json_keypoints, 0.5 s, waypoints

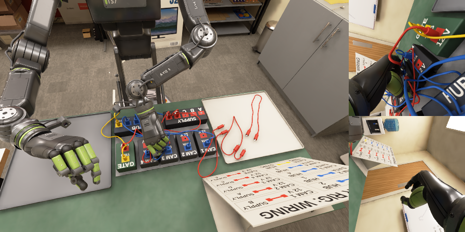R 733 -122 246, 81 34 -48, -1 82 57, 13, tips 15 27 124, 15 67 125, 6 43 74, -10 41 66, -22 39 59. L 590 57 55, 12 46 -88, -99 16 -5, 26, tips 17 -18 106, 16 -75 108, 6 -44 77, -10 -41 65, -22 -39 60. Base. Camera 848 23 625, -54 16 -82, 21 98 5
{"right": {"points": [635.4, -163.5, 303.4, 732.9, -136.1, 236.9, 732.5, -108.8, 255.7], "thumb": [14.6, 26.9, 124.1], "index": [15.0, 67.0, 125.3], "middle": [6.0, 43.2, 74.4], "ring": [-9.8, 40.5, 65.6], "little": [-21.6, 38.7, 59.3]}, "left": {"points": [575.6, 2.0, 160.6, 567.1, 61.1, 54.0, 612.3, 53.7, 56.2], "thumb": [16.8, -18.5, 106.1], "index": [16.3, -74.9, 107.6], "middle": [6.1, -43.7, 76.9], "ring": [-9.9, -40.6, 65.0], "little": [-21.7, -39.1, 59.6]}, "base": [0.0, 0.0, 0.000]}

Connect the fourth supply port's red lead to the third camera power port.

{"right": {"points": [635.5, -163.4, 303.4, 733.0, -136.0, 236.9, 732.5, -108.9, 255.7], "thumb": [14.8, 27.1, 124.1], "index": [14.7, 66.7, 125.2], "middle": [6.0, 43.2, 74.6], "ring": [-9.9, 40.5, 65.5], "little": [-21.4, 38.7, 59.3]}, "left": {"points": [577.7, 1.3, 164.6, 564.9, 61.0, 57.8, 618.2, 52.4, 60.3], "thumb": [15.6, -13.3, 109.3], "index": [15.3, -80.2, 110.6], "middle": [6.1, -43.5, 75.0], "ring": [-9.9, -40.1, 65.4], "little": [-21.0, -39.1, 58.9]}, "base": [0.2, -0.1, 0.000]}
